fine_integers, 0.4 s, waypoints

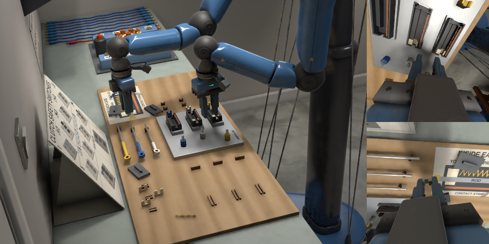R 609 -94 73, 0 0 -100, 23 -97 0, 20. L 363 79 90, 0 -1 -100, -99 -15 0, 27. Base. Camera 754 1454 890, -19 -84 -50, -96 26 -8
60883,-9376,7268,-31184,-3670,-61,2008,36269,7949,9047,23830,-20419,113,2711,0,0,0

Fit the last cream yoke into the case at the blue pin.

57464,-5350,10048,-30087,-9102,9,1635,45264,15411,9327,28485,-13268,-42,1411,11,9,2
